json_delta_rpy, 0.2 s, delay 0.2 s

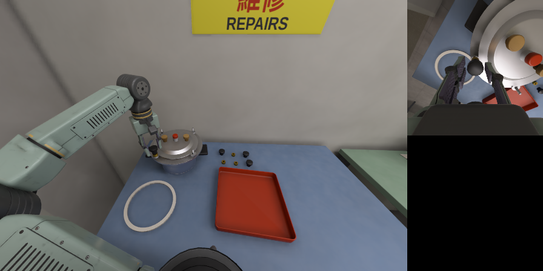R 663 185 182, 0 0 -100, 59 -81 0, 41. Base. Camera 242 -4 561, 79 -4 -61, -5 -100 0

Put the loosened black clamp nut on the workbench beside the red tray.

{"arm": {"position": {"x": 0.2, "y": 0.0, "z": -0.3}, "rotation": {"roll": 0.0, "pitch": 0.0, "yaw": -0.4}}}
